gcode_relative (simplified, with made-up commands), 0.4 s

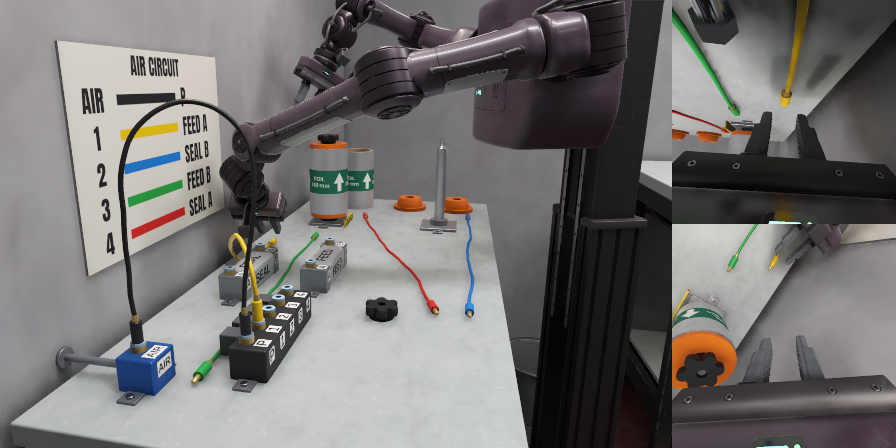R 492 -274 292, 45 12 -89, 79 41 46, 27. L 574 -130 49, -19 -70 -69, 96 -27 1, 27. Base. Camera 511 1011 356, -7 -96 -26, -100 8 -1

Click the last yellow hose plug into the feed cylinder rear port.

T2 G91 G1 X-1.4 Y-10.1 Z-22.1
